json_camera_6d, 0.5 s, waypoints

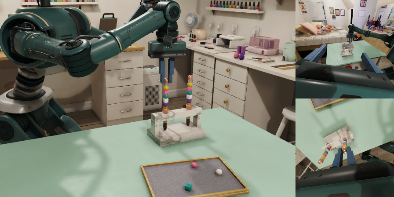R 59 -62 998, 0 95 32, -98 6 -18, 14. L 50 -437 1447, 16 41 -90, -97 25 -6, 110. Base. Camera 470, 0 -95 -32
{"right": {"position": [0.059, -0.062, 0.998], "rotation": [0.188, 0.311, -0.932, -0.982, 0.061, -0.178], "gripper": 0.014}, "left": {"position": [0.050, -0.437, 1.447], "rotation": [-0.197, -0.878, -0.436, -0.967, 0.248, -0.061], "gripper": 0.110}, "base": [0.000, 0.000, 0.000]}

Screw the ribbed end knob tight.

{"right": {"position": [0.059, -0.060, 0.999], "rotation": [-0.677, 0.232, -0.699, -0.736, -0.213, 0.642], "gripper": 0.024}, "left": {"position": [0.050, -0.437, 1.447], "rotation": [-0.197, -0.878, -0.436, -0.967, 0.247, -0.061], "gripper": 0.110}, "base": [0.000, 0.000, 0.000]}
